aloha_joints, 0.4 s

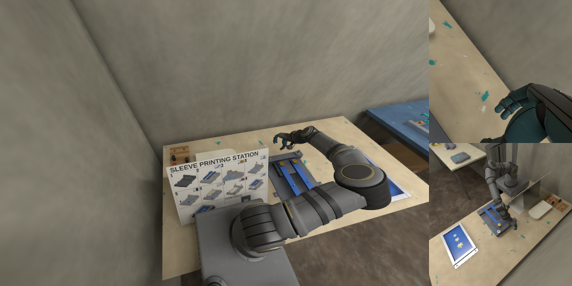R joints 93 60 59 90 -24 33 -51, 439 -333 96, 1 1 -100, 99 14 1, 40, tips 12 13 104, 18 66 106, 3 66 105. Torso joints 590. Base. Camera 14 140 737, 62 -14 -77, -22 -98 0
[1.626, 1.051, 1.023, 1.567, -0.420, 0.584, -0.884, 0.50, 0.012, 0.013, 0.104, 0.018, 0.066, 0.106, 0.003, 0.066, 0.105, 0.590, 0.000, 0.000, 0.000]

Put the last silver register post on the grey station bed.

[1.494, 1.065, 1.114, 1.698, -0.486, 0.623, -0.950, 0.50, 0.012, 0.013, 0.104, 0.018, 0.066, 0.106, 0.003, 0.066, 0.105, 0.590, 0.000, 0.000, 0.000]
